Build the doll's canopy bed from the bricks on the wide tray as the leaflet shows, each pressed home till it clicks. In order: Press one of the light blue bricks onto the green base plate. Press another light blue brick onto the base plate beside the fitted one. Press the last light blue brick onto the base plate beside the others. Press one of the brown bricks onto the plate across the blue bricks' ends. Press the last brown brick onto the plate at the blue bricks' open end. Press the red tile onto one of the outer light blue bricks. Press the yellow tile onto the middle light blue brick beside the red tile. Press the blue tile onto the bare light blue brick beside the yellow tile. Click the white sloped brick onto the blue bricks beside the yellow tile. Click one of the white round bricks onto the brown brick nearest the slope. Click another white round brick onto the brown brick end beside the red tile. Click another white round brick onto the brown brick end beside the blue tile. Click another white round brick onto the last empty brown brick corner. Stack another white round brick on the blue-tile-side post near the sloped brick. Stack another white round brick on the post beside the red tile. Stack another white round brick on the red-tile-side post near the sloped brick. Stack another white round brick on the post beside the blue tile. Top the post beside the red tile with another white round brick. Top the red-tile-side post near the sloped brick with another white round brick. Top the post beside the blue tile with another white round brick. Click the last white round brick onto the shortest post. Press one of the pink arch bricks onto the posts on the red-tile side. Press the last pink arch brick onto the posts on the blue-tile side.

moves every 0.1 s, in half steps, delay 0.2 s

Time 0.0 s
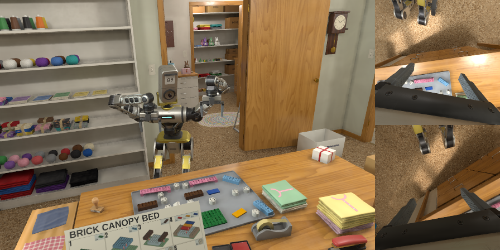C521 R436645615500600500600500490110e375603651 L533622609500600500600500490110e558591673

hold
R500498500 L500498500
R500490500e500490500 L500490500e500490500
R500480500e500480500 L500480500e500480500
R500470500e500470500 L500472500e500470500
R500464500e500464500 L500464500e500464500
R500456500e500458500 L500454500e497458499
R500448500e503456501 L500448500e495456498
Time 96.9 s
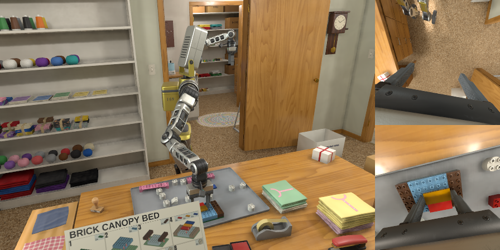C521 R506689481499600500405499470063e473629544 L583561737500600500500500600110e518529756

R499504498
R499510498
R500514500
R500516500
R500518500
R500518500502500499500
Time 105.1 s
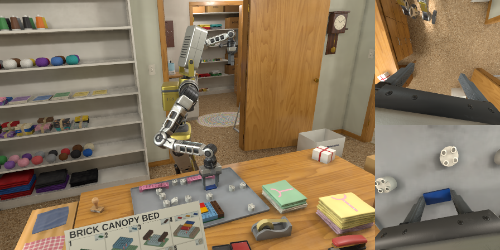C521 R523697533500600500405500470063e460639567 L583561737500600500500500600110e517529756

R489450447
R483462423
R480478409
R480486405
R477488404e520482460
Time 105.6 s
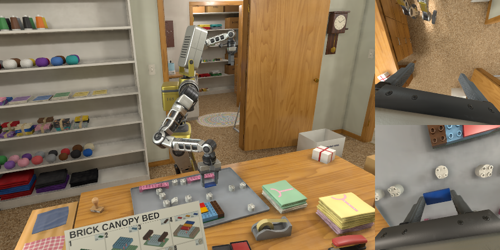C521 R520687523500600501405500470063e460635561 L583561737500600500500500600110e517529756

R477488404e524482460
R480486405
R479486403
R478488405
R478492410
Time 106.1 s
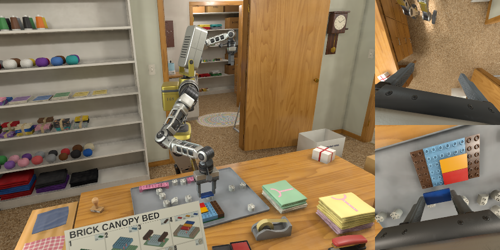C521 R514683497500600501405500470063e466629549 L583561737500600500500500600110e517529756

R482498417
R488508441
R493514470
R496512488
hold
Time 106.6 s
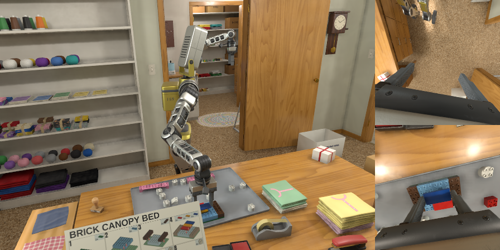C521 R510682475500600501405500470063e476621537 L583561737500600500500500600110e517529756

hold
hold
hold
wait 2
R502510499
R501522497
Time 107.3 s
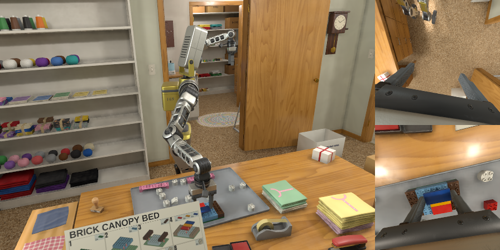C521 R509684473500600500405500470063e477621536 L583561737500600500500500600110e517529756

R501526497
R500524500
R500514500
R500506500
hold
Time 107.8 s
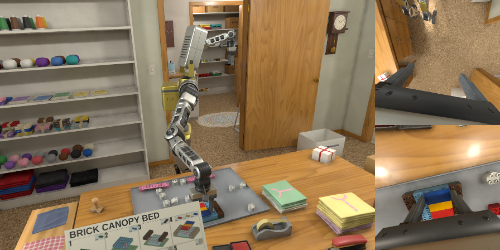C521 R509689472500600501405500470063e479622536 L583561737500600500500500600110e517529756

hold
R500504500
R500510500
R500514500
R500516500
R500518500
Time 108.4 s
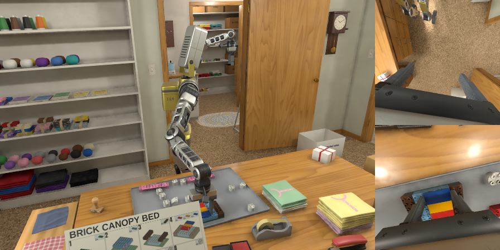C521 R509690472500600500405500470063e480622536 L583561737500600500500500600110e517529756

hold
hold
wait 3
R500508500
R500502500e497508508
R500500500
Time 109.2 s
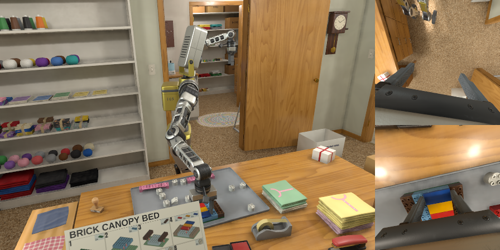C521 R509690472499600500405500470063e480622536 L583561738500600500500500600110e517529756

R500500500499500498510
hold
hold
hold
R500498500
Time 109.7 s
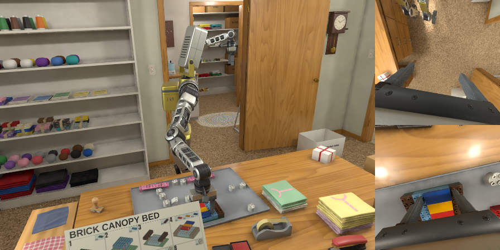C521 R509690472500600500405500470073e480623537 L583560737500600500500500600110e517529756

R500492500
R500488500
R500490500
hold
hold
R500500500500500500460
